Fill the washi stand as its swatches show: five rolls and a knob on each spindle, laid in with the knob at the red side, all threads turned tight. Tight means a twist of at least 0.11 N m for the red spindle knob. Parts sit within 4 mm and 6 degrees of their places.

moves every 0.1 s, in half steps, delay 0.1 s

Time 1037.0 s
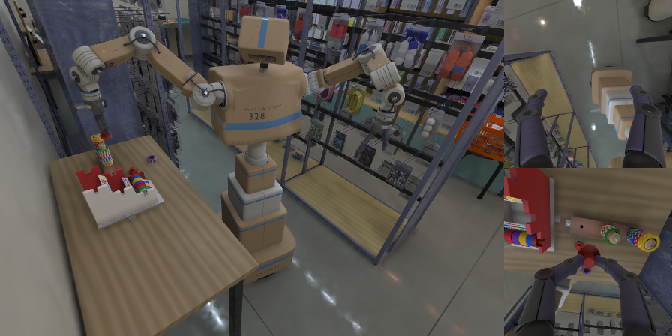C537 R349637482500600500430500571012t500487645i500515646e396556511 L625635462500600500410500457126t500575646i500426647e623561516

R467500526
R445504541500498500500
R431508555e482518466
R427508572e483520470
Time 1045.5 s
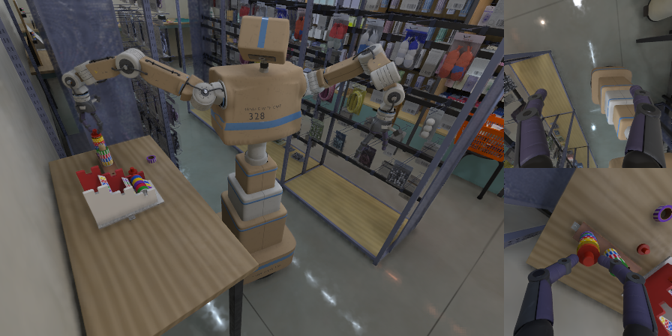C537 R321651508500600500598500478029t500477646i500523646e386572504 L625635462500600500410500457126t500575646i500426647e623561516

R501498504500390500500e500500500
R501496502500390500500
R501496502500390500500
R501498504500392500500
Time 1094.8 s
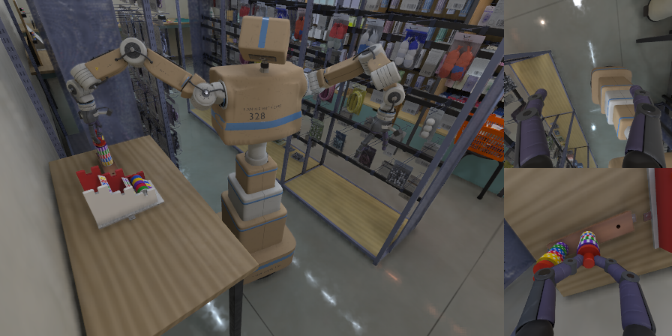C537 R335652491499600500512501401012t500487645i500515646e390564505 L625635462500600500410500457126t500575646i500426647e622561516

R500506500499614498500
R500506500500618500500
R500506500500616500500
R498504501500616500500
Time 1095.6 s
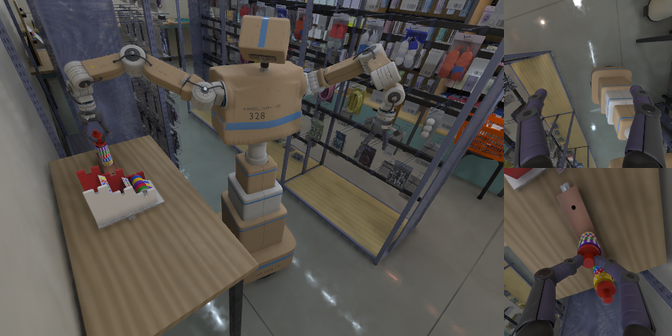C537 R335652491500600500401500488012t500487645i500515646e386572509 L625635462500600500410500457126t500575646i500426647e623560516

hold
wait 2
R500502503t500515493i500477489
R500498503t500505498i500492497
R500496503t500499500i500501500
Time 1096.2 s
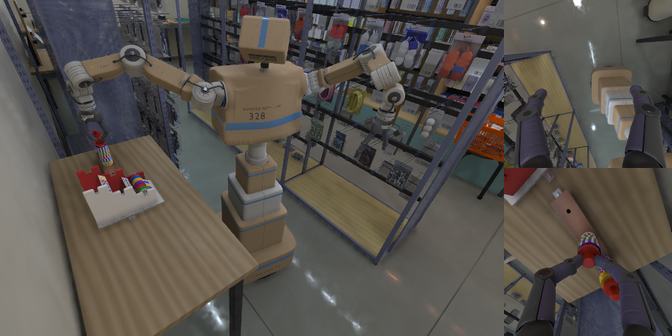C537 R335652491500600500400500500012t500487645i500515646e386572508 L625635462500600500410500457126t500575646i500426647e623561516

R500496503498498501500t500497500i500503500
R501492504498484501500t500495500i500504500
R501490504500466500500t500492500i500506500
R501492502500434500500
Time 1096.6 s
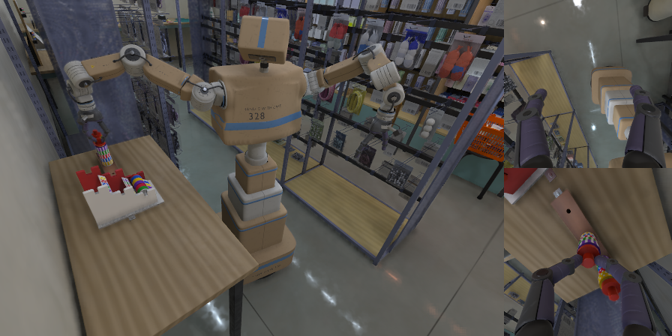C537 R335652491500600500400500495019t500483645i500518646e387571509 L625635462500600500410500457126t500575646i500426647e623561516

R501496502500406500500
R501498504500394500500
R501498504500390500500
R503496503500390500500t500500501
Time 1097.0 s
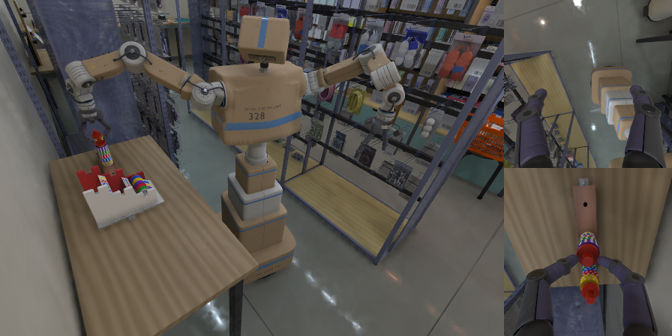C537 R335651491500600500420500440030t500477645i500523646e388568507 L625635462500600500410500457126t500575646i500426647e623561516

R501496502500390500500
R500496503500390500500
R500498503497392500500
R501498504497392500500
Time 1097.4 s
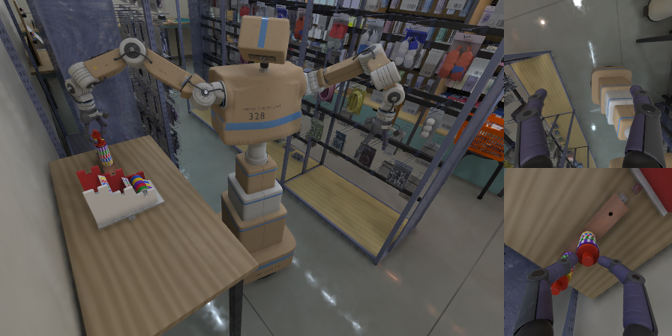C537 R335651490500600501488501401030t500477646i500523646e390563505 L625635462500600500410500457126t500575646i500426647e623561516

R501496504500390500500
R501496502500392500500
R501498502500390500500
R501498504498392501500
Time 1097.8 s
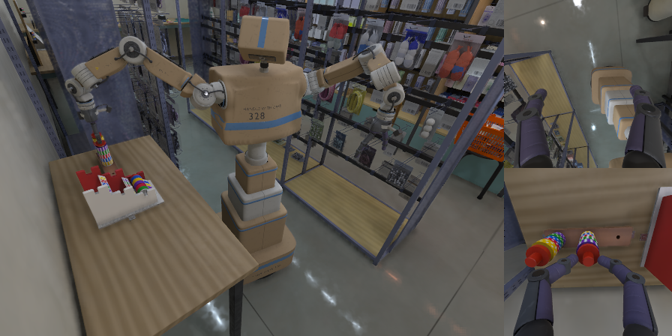C537 R335651490500600500563500422030t500477646i500523646e392560502 L625635462500600500410500457126t500575646i500426647e623561516

R501496504498392501500
R500496503500390500500
R501498502500392500500
R501498502500392500500
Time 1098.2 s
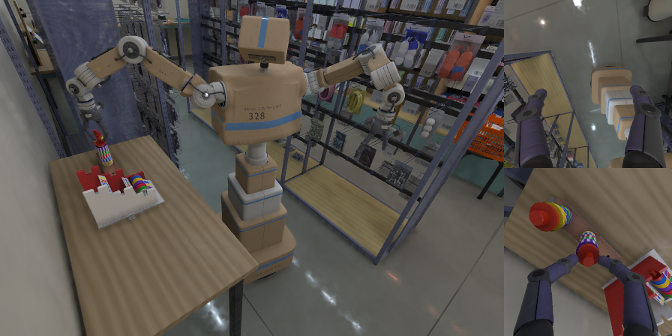C537 R335651491500600500598500480030t500477646i500523646e393559498 L625635462500600500410500457126t500575646i500426647e623561516

R501498504500392500500
R501496504500392500500
R501496504497390500500
R501498502497392500500e498506476
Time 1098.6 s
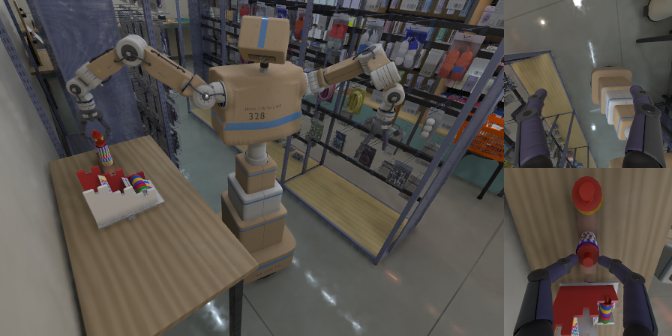C537 R335651491500600501577500564030t500477646i500523646e394558494 L625635462500600500410500457126t500575646i500426647e623561516

R500498503500390500500
R501498502500390500500
R501498502499392498500
R501496504499392498500
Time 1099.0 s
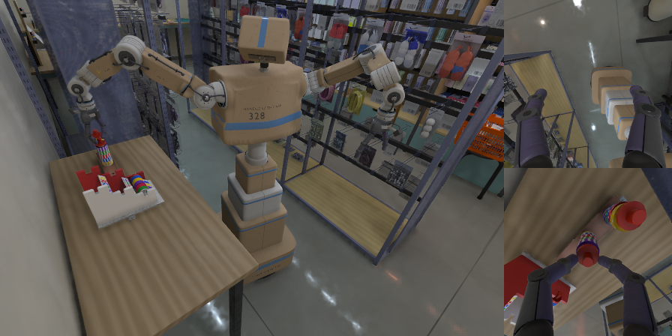C537 R335651491500600501508499600030t500477646i500523646e393559489 L625635462500600500410500457126t500575646i500426647e623561516

R501496504498398501500
R501498502498418501500
R501500502500444500500
R500498503499474498500
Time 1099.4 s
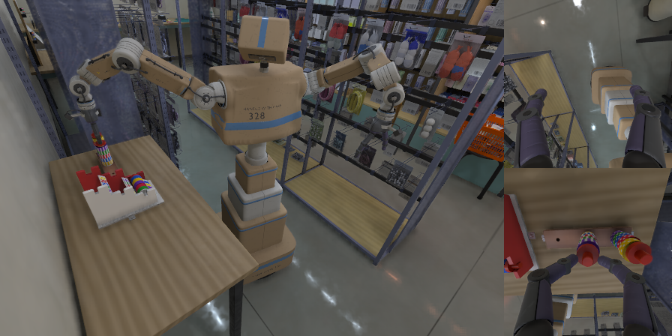C537 R335651491500600500441500581030t500477646i500523646e392561486 L625635462500600500410500457126t500575646i500426647e623561516

hold
hold
hold
R501498502t500506500i500496501
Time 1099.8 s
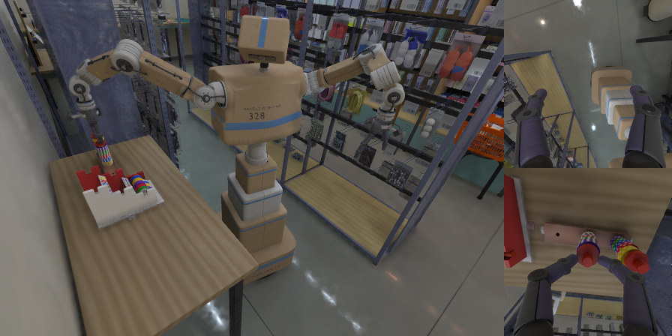C537 R335652491500600500432500573030t500477646i500523646e392562486 L625635462500600500410500457126t500575646i500426647e623561516

R503500503501500502500
R503500503t500506499i500496500
R501500502t500506500i500494500
R500500503t500505500i500494500
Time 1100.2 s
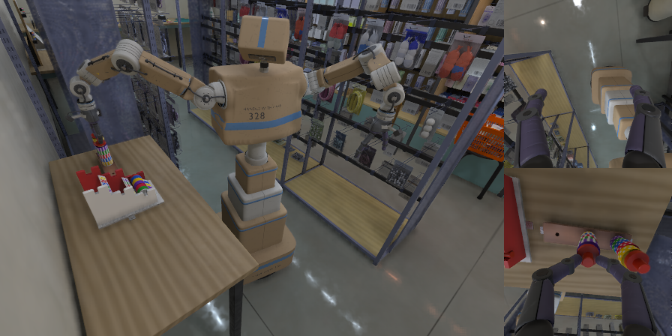C537 R335652491500600501432499573019t500483646i500519647e392562485 L625635462500600500410500457126t500575646i500426647e623561516

R500502503498502501500t500505500i500495500
R501506504500516500500t500505498i500493497
R501510504500536500500t500513494i500482491
R500510503500570500500t500520490i500471485
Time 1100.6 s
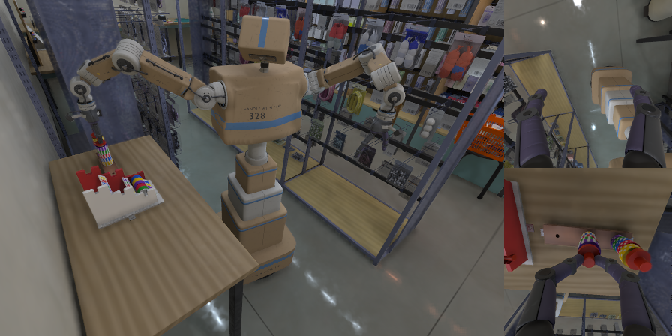C537 R335652491500600500437499578014t500486646i500516647e392562485 L625635462500600500410500457126t500575646i500426647e623560516

R500510503500600500500t500521490i500470484
R500508503500614500500
R500508503500614500500
R500508503502614499500
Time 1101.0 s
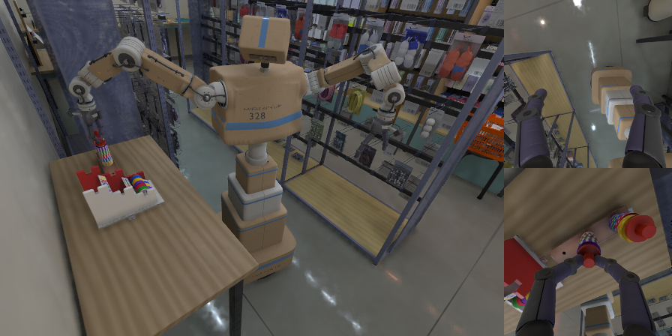C537 R335652490499600500503500600012t500487645i500515646e392560489 L625635462500600500410500457126t500575646i500426647e623560516

R501508504502616499500
R501508504502618499500
R503508503502614499500
R503508503502616499500
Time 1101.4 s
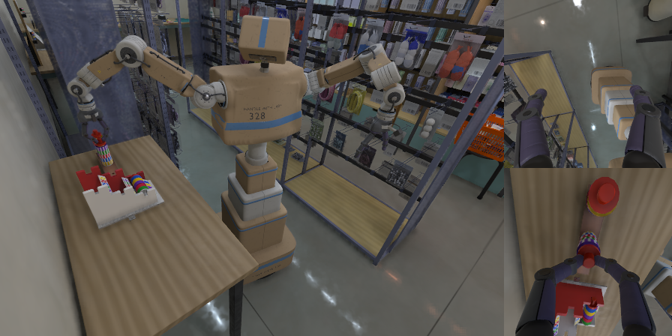C537 R335652491500600500575500566012t500487645i500515646e393559493 L625635462500600500410500457126t500575646i500426647e623560516

R503508503502616499500
R503508503502614499500
R503508503502614499500
R504508502500616500500
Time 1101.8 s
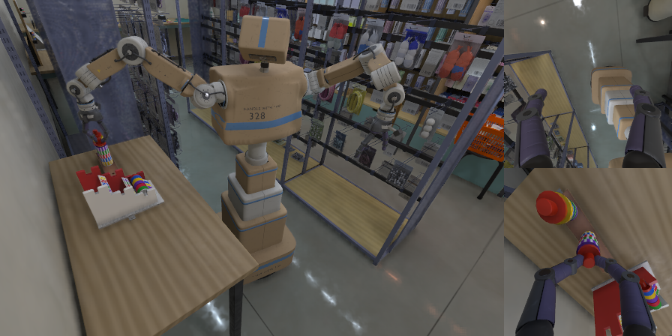C537 R335653491500600500599500490012t500487645i500515646e392559497 L625635462500600500410500457126t500575646i500426647e623560516

R504506502499618498500
R504506502500616497500
R501506502500616497500
R503506500499616498500
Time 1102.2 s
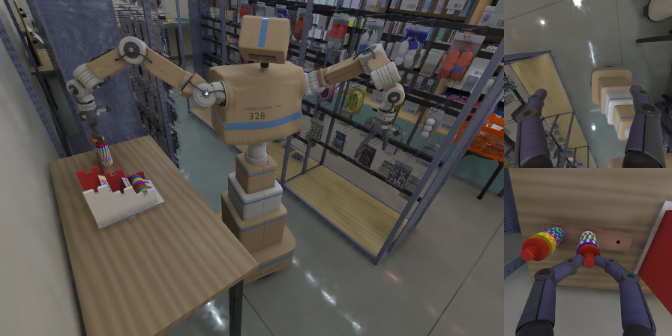C537 R335653491500600500559500419012t500487645i500515646e391561502 L625635462500600500410500457126t500575646i500426647e623560516

R503506500499614498500
R503506500499614498500
R503506500499616498500
R501506502499616498500
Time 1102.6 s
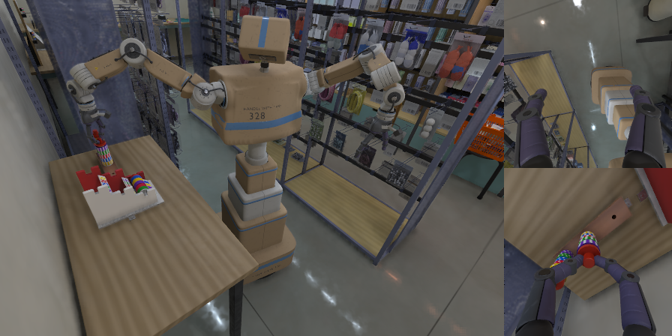C537 R335653491500600500480500402012t500487645i500515646e390564505 L625635462500600500410500457126t500575646i500426647e623561516

R500506500499616498500
R500506500500614500500e491520508
R500506500500614500500
R500506500498616501500
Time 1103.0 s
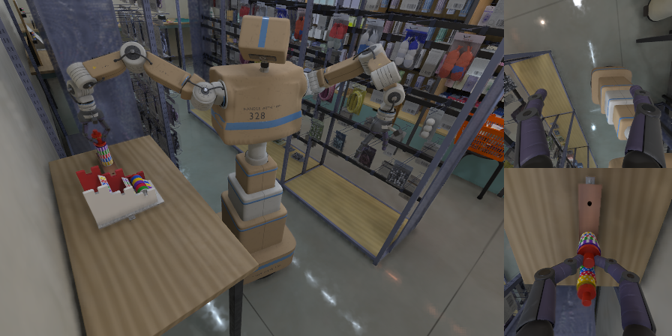C537 R335653491500600501414500448012t500487645i500515646e388568507 L625635462500600500410500457126t500575646i500426647e623560516

R500506500498610501500
R498506501498584501500
R498506501500556500500
R498506501500530500500e500502500
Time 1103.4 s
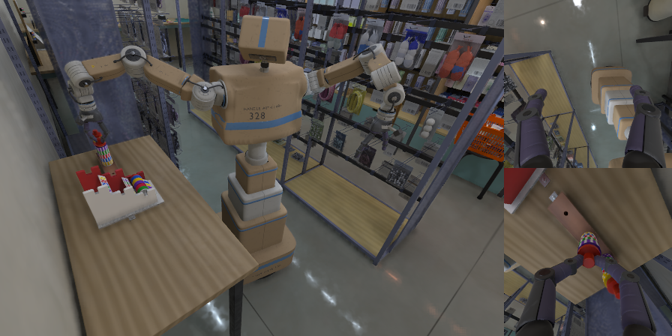C537 R335653491500600500401500514012t500487645i500515646e386573509 L625635462500600500410500457126t500575646i500426647e623560516

hold
hold
hold
R498502501t500510496i500484494
R498498501t500501500i500499500
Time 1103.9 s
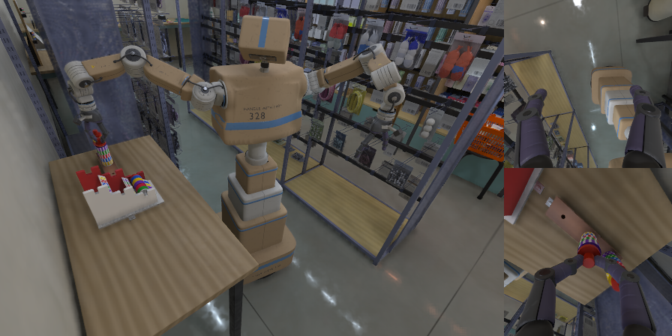C537 R335653491500600500403500522012t500487645i500515646e386572509 L625635462500600500410500457126t500575646i500426647e623560516

Rt500498500i500502500
R500496503500498500500t500496500i500504500
R501494504500484500500t500492500i500506500
R501492504498464501500t500491500i500506500
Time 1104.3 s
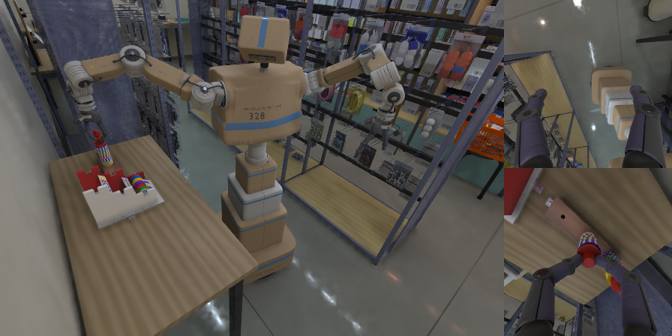C537 R335652490500600500402500521019t500483646i500518646e386572509 L625635462500600500409500457126t500575646i500426647e623561516

R503492503498432501500t500495500i500503500
R503494503500404500500
R501496502500388500500
R501498502500386500500
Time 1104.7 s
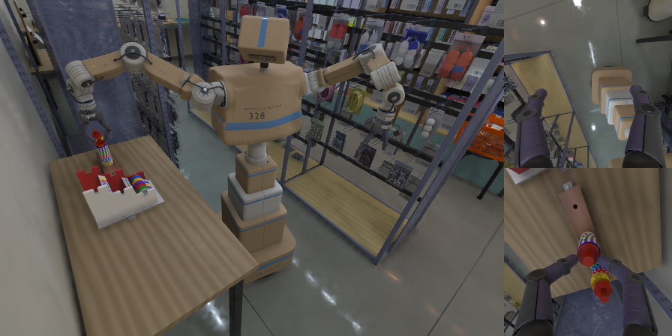C537 R335652491500600500406500467029t500477646i500522646e387569508 L625635462500600500410500457126t500575646i500426647e623561516

R500498503500384500500
R501496504500386500500
R501496504499386498500
R503498503499388498500
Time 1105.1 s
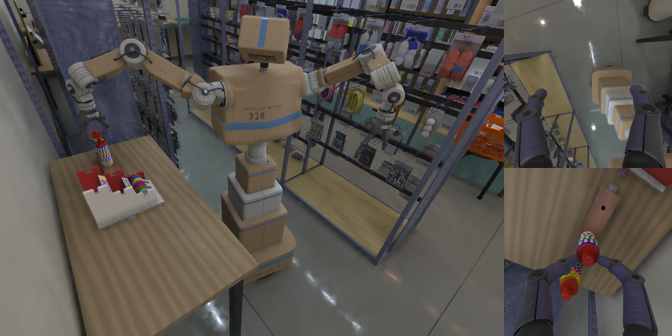C537 R335652491500600500461500408029t500477646i500522646e389565506 L625635462500600500410500457126t500575646i500426647e623561516

R500498503500384500500
R500496503498384501500
R501496502498386501500
R503496503500388500500
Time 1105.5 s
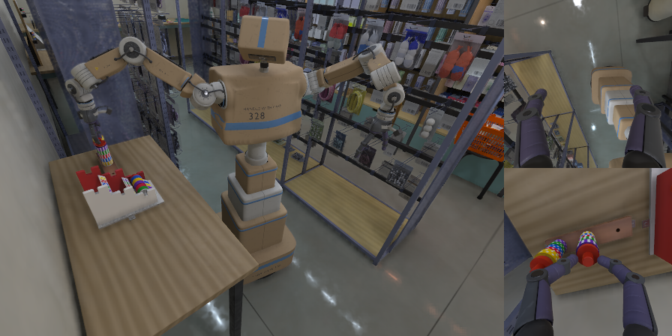C537 R335652491500600500542500409029t500477646i500522646e391562503 L625635462500600500410500457126t500575646i500426647e623561516

R500498503500386500500
R500498503500386500500e506490474
R500498503500386500500
R503496503500386500500
